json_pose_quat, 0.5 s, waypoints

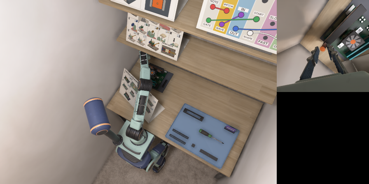R 650 291 120, 13 14 -98, -54 -82 -19, 33. Base. Camera -139 -499 1800, 26 37 -89, 52 -83 -19
{"arm": {"position": [0.650, 0.291, 0.120], "rotation": [0.087, -0.954, 0.285, -0.040], "gripper": 0.033}, "base": [0.000, 0.000, 0.000]}

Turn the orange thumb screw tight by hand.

{"arm": {"position": [0.650, 0.292, 0.119], "rotation": [0.051, -0.956, -0.278, -0.077]}}
